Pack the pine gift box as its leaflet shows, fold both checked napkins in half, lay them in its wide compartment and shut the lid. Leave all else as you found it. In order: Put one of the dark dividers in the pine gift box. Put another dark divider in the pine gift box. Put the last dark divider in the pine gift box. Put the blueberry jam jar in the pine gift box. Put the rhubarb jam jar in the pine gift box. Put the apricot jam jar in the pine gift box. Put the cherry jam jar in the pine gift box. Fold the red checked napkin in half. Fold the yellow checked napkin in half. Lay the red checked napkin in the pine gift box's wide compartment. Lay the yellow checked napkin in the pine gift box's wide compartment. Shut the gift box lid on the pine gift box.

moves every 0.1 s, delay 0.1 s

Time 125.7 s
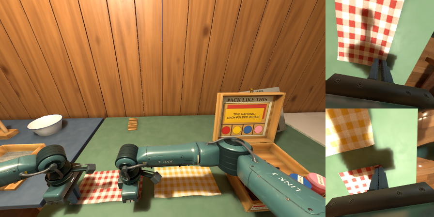C527 R473627313500600500504500400001e548567309 L418625311499600500503500400018e368556258

hold
hold
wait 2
L500503498500499499500
L500506496
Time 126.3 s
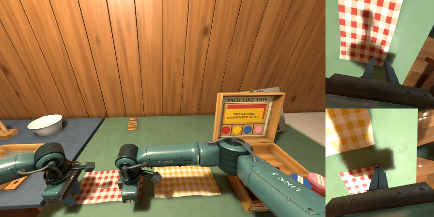C527 R473627313500600500504500400001e548567309 L418624311499600500504500400028e367555257

L500508495
L500508497
L500507498
L500505500
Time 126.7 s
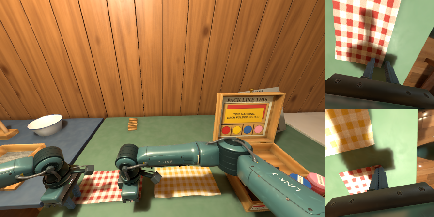C527 R473627313500600500504500400001e548567309 L418627310500600500504500400028e367556256

L500504500
L500504500500500500493
L500504501
L500504502499500499489
